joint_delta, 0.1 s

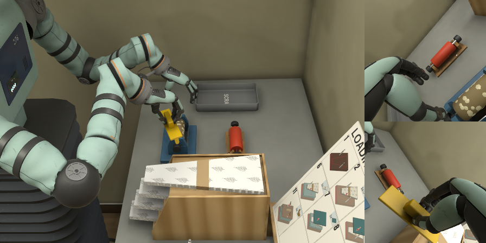R joints 63 38 -59 120 66 -104 100, 451 -26 246, 10 4 -99, 95 29 11, 9, tips 12 28 104, 18 50 105, 4 50 105. L joints 21 19 -15 117 46 -112 62, 468 185 154, 2 0 -100, -100 3 -2, 54, tips 13 -6 104, 18 -72 106, 4 -73 105. Torso joints 329. Base. Camera 566 -916 952, -7 78 -63, 100 4 -6

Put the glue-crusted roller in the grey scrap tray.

R479547517526492549439491t502515495i499491497m500493497 L482473447479430536522501t500500500i500500500m500500500 B500500500
